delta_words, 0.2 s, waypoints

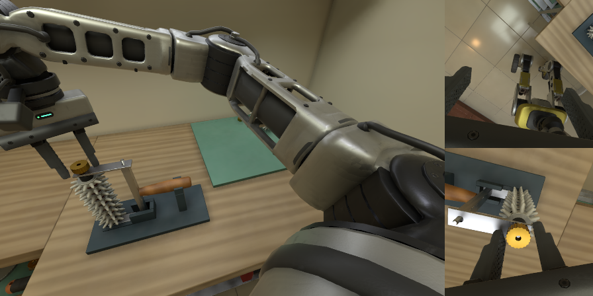R -259 215 238, 0 100 0, -73 0 -69, 35. L -396 -29 -27, 0 100 0, 70 0 72, 110. Base. Head -46 37. Camera 1271, 0 60 80, 100 0 0

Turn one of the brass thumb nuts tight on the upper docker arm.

R right 0 ccw 25 L right 0 B500500500
